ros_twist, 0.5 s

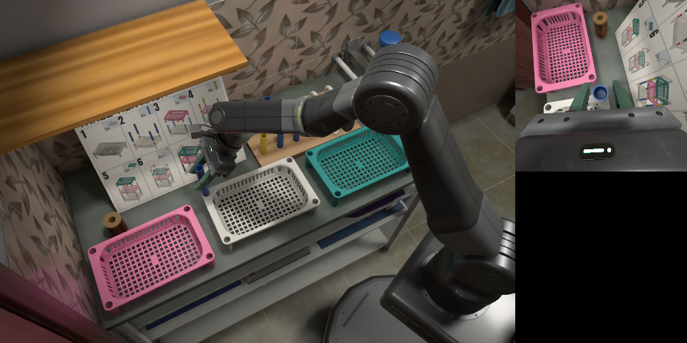R 678 227 154, 30 55 -78, 88 -48 0, 41. Camera 189 515 1000, 38 -40 -83, -74 -67 -2

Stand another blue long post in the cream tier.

twist: {linear: {x: -0.031, y: -0.053, z: 0.071}, angular: {x: 0.00, y: -0.02, z: -0.07}}
gripper: {position: 0.041}
